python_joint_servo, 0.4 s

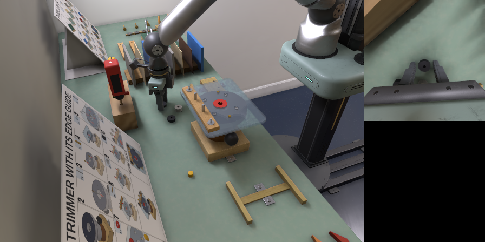R joints -8 54 -12 79 13 48 24, 659 2 17, 0 0 -100, -53 -85 0, 39. Torso joints 526. Base. Camera 837 805 641, -22 -72 -66, -94 33 -5
arm.servo_j([-0.137, 0.938, -0.215, 1.383, 0.232, 0.843, 0.410])
arm.gripper.move(0.039)
torso.move(0.526)
base.move(0.000, 0.000, 0.000)

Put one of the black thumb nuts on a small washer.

arm.gripper.move(0.000)
